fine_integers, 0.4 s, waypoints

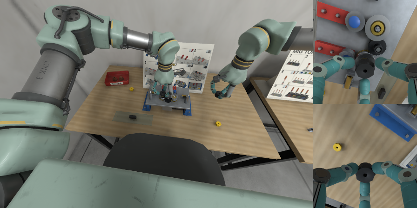R 482 -246 172, 0 0 -100, 100 3 0, 26, tips 0 -21 146, 19 10 146, -18 11 146. L 496 27 126, 0 1 -100, -68 -73 0, 38, tips 0 27 146, 23 -14 146, -23 -13 146. Base. Camera 100 9 542, 60 8 -80, 14 -99 0
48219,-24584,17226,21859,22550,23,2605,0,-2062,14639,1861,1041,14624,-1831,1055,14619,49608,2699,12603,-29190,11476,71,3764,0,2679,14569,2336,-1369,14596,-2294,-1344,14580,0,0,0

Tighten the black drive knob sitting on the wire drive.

48231,-24567,17232,21857,22549,19,1065,-100,-1062,14240,661,341,14024,-531,255,13919,49608,2753,12588,-30922,-5525,92,4133,0,2821,14666,2387,-1391,14630,-2416,-1431,14677,7,2,0
